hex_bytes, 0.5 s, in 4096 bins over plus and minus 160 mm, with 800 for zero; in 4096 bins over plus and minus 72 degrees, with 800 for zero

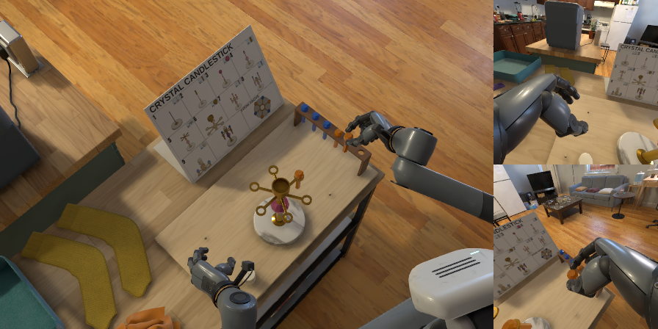R 229 1149 692, -66 75 7, 25 14 96, 10, tips 16 27 123, 25 62 124, 6 44 68, -13 41 61. L -120 1217 390, 18 76 63, 97 -1 -26, 50, tips 17 -13 124, 27 -79 125, 6 -80 125, -13 -40 67. Camera 2229, -3 88 47, 100 4 0

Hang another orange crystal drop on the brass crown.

96A29A7C77D3814831FFF8008008008008008008008008008008008008008008008008008007AA800800800800800800800800800800800800
